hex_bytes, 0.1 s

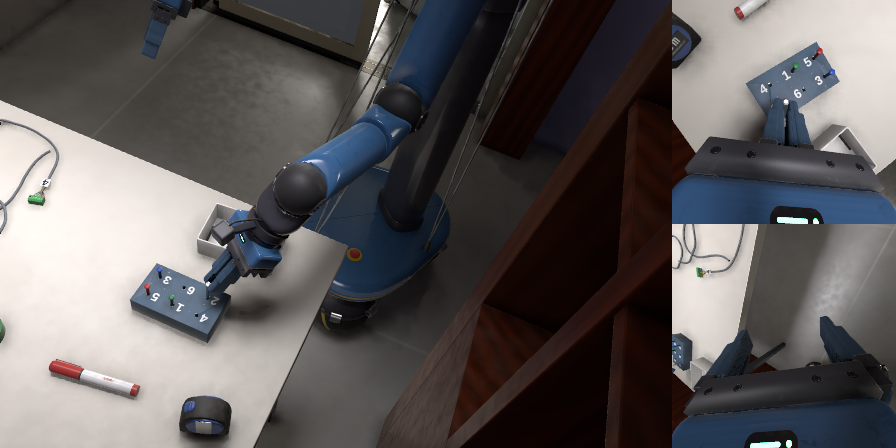R -253 757 1017, -32 87 -39, -17 35 92, 94. L -55 809 498, -50 84 -23, -46 -3 89, 8. Camera 884, 13 78 62, 99 -17 0

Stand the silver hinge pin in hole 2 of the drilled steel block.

8008008008008008000007F27FC81B800800800F06
